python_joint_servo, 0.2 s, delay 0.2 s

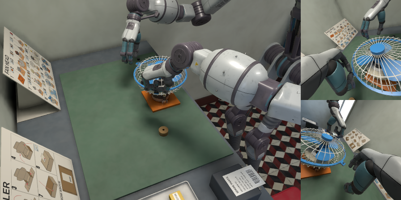R joints 22 38 -2 109 67 -72 -29, 626 -293 164, 13 15 -98, 68 70 20, 59, tips 22 18 153, 34 97 154, 9 98 154. L joints 75 40 -80 111 52 -56 37, 624 -14 167, -5 -8 -100, -78 63 -1, 0, tips 24 -43 133, 28 -72 135, 9 -54 81. Torso joints 549. Base. Camera 943 701 844, -28 -68 -68, -92 40 -2
right.servo_j([0.390, 0.666, -0.039, 1.909, 1.167, -1.260, -0.514])
right.gripper.move(0.059)
right.move_thumb(0.022, 0.018, 0.153)
right.move_index(0.034, 0.097, 0.154)
right.move_middle(0.009, 0.098, 0.154)
left.servo_j([1.306, 0.701, -1.393, 1.943, 0.900, -0.984, 0.654])
left.gripper.move(0.000)
left.move_thumb(0.024, -0.043, 0.133)
left.move_index(0.028, -0.072, 0.135)
left.move_middle(0.009, -0.054, 0.081)
torso.move(0.549)
base.move(0.000, 0.000, 0.000)

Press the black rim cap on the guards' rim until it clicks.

right.servo_j([0.389, 0.666, -0.039, 1.910, 1.167, -1.260, -0.513])
right.move_index(0.034, 0.098, 0.154)
left.servo_j([1.309, 0.702, -1.391, 1.947, 0.903, -0.988, 0.654])
left.move_thumb(0.024, -0.045, 0.132)
left.move_index(0.027, -0.069, 0.134)
left.move_middle(0.009, -0.055, 0.078)
